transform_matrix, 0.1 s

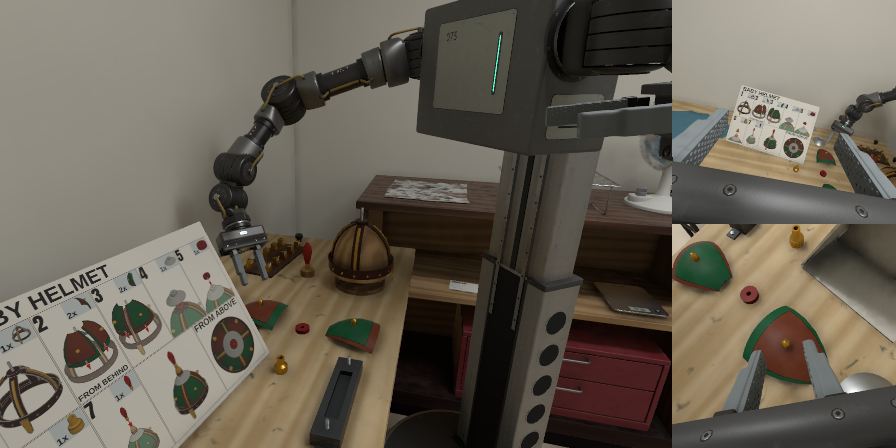R 538 -183 89, -16 62 -77, 97 25 1, 40. L 316 400 495, 80 -58 -14, -58 -81 -1, 110. Base. Camera 667 687 524, -34 -88 -33, -93 35 1
right matrix: -0.200 0.967 -0.156 0.538 0.745 0.254 0.617 -0.183 0.636 0.007 -0.772 0.089; gripper: 0.040
left matrix: 0.107 -0.584 0.805 0.316 -0.087 -0.812 -0.577 0.400 0.990 -0.009 -0.137 0.495; gripper: 0.110
base: 0.000 0.000 0.000

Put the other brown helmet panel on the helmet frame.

right matrix: -0.205 0.964 -0.171 0.538 0.737 0.267 0.621 -0.177 0.644 0.002 -0.765 0.080
left matrix: 0.106 -0.584 0.805 0.316 -0.087 -0.812 -0.578 0.399 0.991 -0.009 -0.137 0.495
